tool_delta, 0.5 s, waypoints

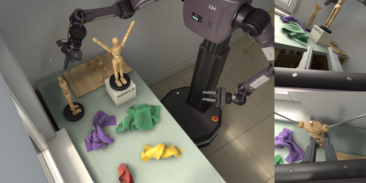R -384 1110 940, -38 83 -41, -72 1 69, 17. L 380 1366 933, -99 -12 5, 9 -43 90, 30. Base. Camera 2207, -1 82 58, 100 2 0

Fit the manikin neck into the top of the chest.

R569475515519514473493 L500500500500500500500
